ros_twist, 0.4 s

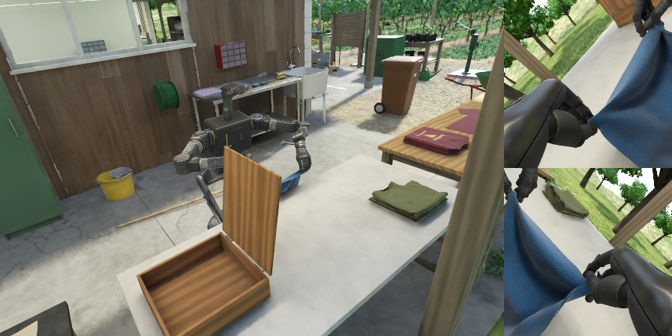R 608 -115 118, 29 18 -94, 79 50 35, 0, tips 21 70 111, 21 76 126, 4 41 122, -13 47 122, -27 49 109. L 607 128 116, 29 -19 -94, -79 51 -34, 0, tips 14 -39 124, 17 -54 126, 3 -50 126, -12 -47 121, -28 -49 109. Base. Camera 1733 -949 982, -74 48 -47, 58 81 -9

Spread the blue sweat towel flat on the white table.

right_twist: {linear: {x: 0.089, y: 0.001, z: -0.056}, angular: {x: 0.00, y: 0.00, z: 0.00}}
right_gripper: {position: 0.000}
right_thumb: {thumb_x: 0.000, thumb_y: 0.000, thumb_z: 0.000}
right_index: {index_x: 0.000, index_y: 0.000, index_z: 0.000}
right_middle: {middle_x: 0.000, middle_y: 0.000, middle_z: 0.000}
right_ring: {ring_x: 0.000, ring_y: 0.000, ring_z: 0.000}
right_little: {little_x: 0.000, little_y: 0.000, little_z: 0.000}
left_twist: {linear: {x: 0.091, y: 0.000, z: -0.057}, angular: {x: 0.00, y: 0.00, z: 0.00}}
left_gripper: {position: 0.000}
left_thumb: {thumb_x: 0.000, thumb_y: 0.000, thumb_z: 0.000}
left_index: {index_x: 0.000, index_y: 0.000, index_z: 0.000}
left_middle: {middle_x: 0.000, middle_y: 0.000, middle_z: 0.000}
left_ring: {ring_x: 0.000, ring_y: 0.000, ring_z: 0.000}
left_little: {little_x: 0.000, little_y: 0.000, little_z: 0.000}
cmd_vel: {linear: {x: 0.000, y: 0.000}, angular: {z: 0.000}}
